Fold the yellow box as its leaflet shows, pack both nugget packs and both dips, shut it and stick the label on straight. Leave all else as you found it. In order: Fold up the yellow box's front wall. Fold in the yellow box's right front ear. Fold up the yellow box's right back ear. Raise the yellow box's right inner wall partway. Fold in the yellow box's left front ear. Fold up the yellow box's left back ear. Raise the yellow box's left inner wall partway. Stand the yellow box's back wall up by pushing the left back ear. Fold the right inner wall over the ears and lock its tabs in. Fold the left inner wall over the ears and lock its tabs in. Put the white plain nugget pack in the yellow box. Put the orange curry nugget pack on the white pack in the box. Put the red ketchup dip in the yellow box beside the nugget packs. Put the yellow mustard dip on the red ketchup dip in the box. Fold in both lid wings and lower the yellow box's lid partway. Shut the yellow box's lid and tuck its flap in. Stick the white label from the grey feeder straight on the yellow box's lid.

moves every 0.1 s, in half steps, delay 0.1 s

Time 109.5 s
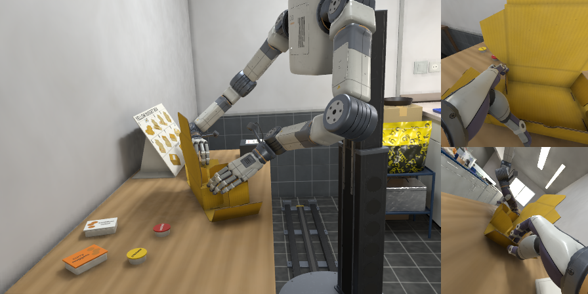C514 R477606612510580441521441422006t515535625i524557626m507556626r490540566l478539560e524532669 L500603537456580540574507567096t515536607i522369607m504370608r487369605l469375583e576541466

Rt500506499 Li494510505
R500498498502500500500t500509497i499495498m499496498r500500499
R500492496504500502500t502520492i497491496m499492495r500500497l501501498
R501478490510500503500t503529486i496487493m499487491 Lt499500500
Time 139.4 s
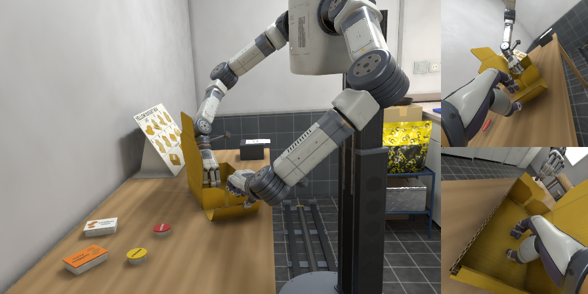C514 R485614561497600499527500404032t515524624i523571625m506571625r490540566l479539559e502521647 L510599490477583551524555420025t515473624i523433626m506433625r490460566l479461559e582518443

hold
Ri500499501
Rt501498501
L496506504t500494500i500507500m500505500
L495518515
Rt501498500i501500500 L496532524502500500500t500494500i500507500m500506500e502534522
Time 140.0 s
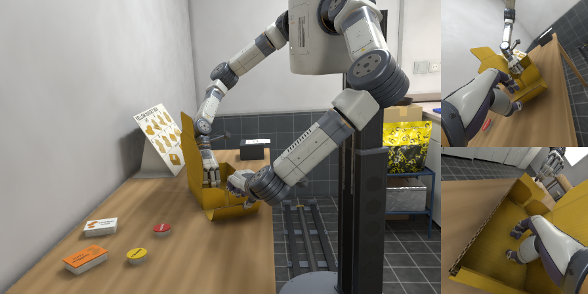C514 R485614561497600499527499404032t515523625i523570626m506571625r490540566l479539559e503522647 L510599490477583550524555420023t515472624i523435626m506434626r490460566l479461559e582518444

L495536529t500495500i500507499m500506500e503544528
Ri500501500 L493534527t500496500i500507500m500506500e503540528
Rt500497500i500501500 L492524517t500495500i500506500m500506500e500526520
L495516511t500495500i500505500m500506500e501516512
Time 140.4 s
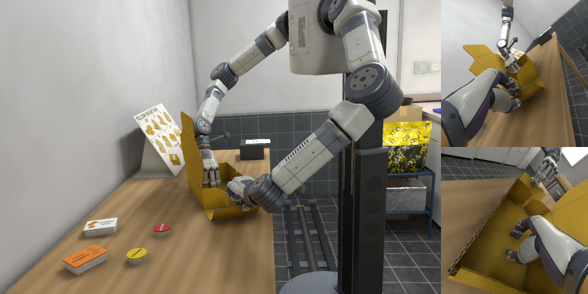C514 R485614561497600499527499404033t515523624i524570626m506571625r490540566l479539559e503522647 L509605495477583551524556421007t515465625i523444626m506442626r490460566l479461559e582525449

R501514508 Lt500495500m500506500
Lt501493497i499505498m500503498
Rt501497501 L498496502498498498500t502482492i498510495m499506495r500500497l500499498
L497488506494500499500t503473487i496514493m499510493l501500497e513492493
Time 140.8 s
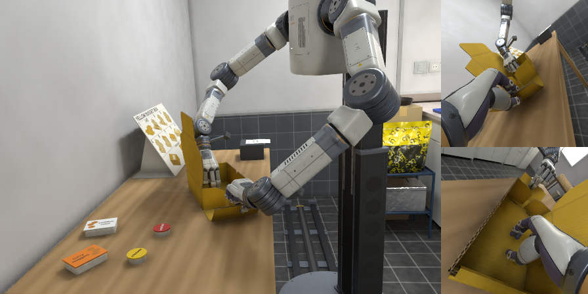C514 R485614561497600499527499404033t515523624i524571625m506571625r490540566l479539559e503522647 L509607497477583551524556420000t515462625i524448626m507447626r490460566l479461559e582527450

L495472513486500497500r500500497l501500497e519482484
Ri500501500 L492456521479500494500i496515493m499511494r500500497l501499498e518466474
Rt500496501 L487440533473500493500r500500497l501500498
L482432546469500491500r500500497l500500498
